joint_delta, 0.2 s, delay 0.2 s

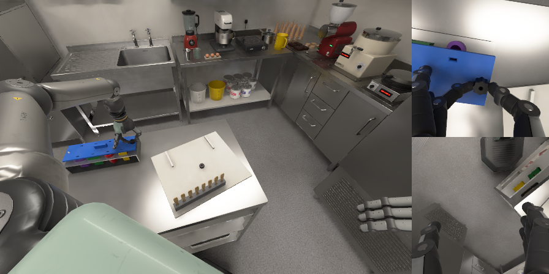R joints -17 129 29 136 -65 30 68, 378 -304 367, 0 0 -100, 0 100 0, 126, tips 0 -75 145, 23 74 147, 0 74 147, -23 74 147. L joints 92 68 -121 64 -65 13 -139, 474 632 107, -1 0 -100, 68 -74 -1, 20, tips 0 20 144, 23 -82 144, 0 -17 146, -23 -85 143. Torso joints 926. Base. Head 25 47. Camera 126 36 752, 61 29 -74, 43 -90 0

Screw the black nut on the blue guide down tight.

L495501508498497499527485t500481492i500500500m500530485r500496497 B500500500 E499500
